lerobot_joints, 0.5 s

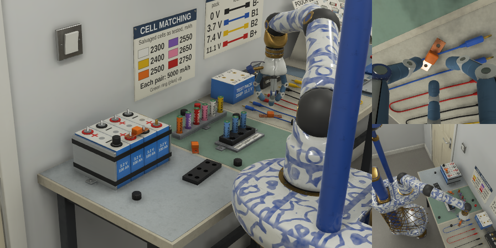R joints 64 66 36 53 -34 70 18, 469 -469 64, 0 0 -100, 61 -79 0, 39, tips 0 -27 147, 24 14 146, -24 14 147. Torso joints 580. Base. Camera -502 1179 853, 57 -70 -43, -77 -63 2
{"j1.pos": 63.6, "j2.pos": 66.0, "j3.pos": 35.6, "j4.pos": 52.8, "j5.pos": -34.4, "j6.pos": 69.9, "j7.pos": 18.0, "grip.pos": 27, "thumb_x.pos": 0.0, "thumb_y.pos": -27.2, "thumb_z.pos": 146.5, "index_x.pos": 24.2, "index_y.pos": 14.0, "index_z.pos": 146.4, "middle_x.pos": -23.8, "middle_y.pos": 13.5, "middle_z.pos": 146.7, "t1.pos": 579.8, "forward.pos": 0.0, "left.pos": 0.0, "turn_left.pos": 0.0}

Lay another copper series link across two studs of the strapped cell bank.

{"j1.pos": 63.6, "j2.pos": 66.9, "j3.pos": 35.0, "j4.pos": 53.0, "j5.pos": -34.6, "j6.pos": 68.5, "j7.pos": 18.2, "grip.pos": 27, "thumb_x.pos": 0.0, "thumb_y.pos": -27.3, "thumb_z.pos": 146.5, "index_x.pos": 24.3, "index_y.pos": 14.1, "index_z.pos": 146.4, "middle_x.pos": -24.0, "middle_y.pos": 14.2, "middle_z.pos": 146.7, "t1.pos": 579.9, "forward.pos": -0.2, "left.pos": 0.0, "turn_left.pos": 0.0}
